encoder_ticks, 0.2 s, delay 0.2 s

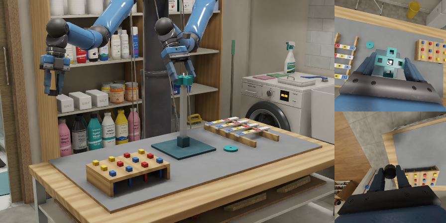R joints 38 57 50 0 -92 -51, 632 -641 283, 21 -16 -97, -20 96 -20, 33. L joints -42 48 65 -29 -92 -130, 653 -151 304, 55 15 -82, 26 -97 0, 75. Torso joints 825. Base. Camera 2213 -791 612, -91 33 -26, 35 94 0
2477,2696,2615,2050,1004,1472,33,1574,2597,2790,1722,1001,568,75,825,0,0,2048

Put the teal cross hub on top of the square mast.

2477,2696,2617,2051,1003,1472,21,1575,2588,2776,1722,1021,579,94,825,0,0,2048
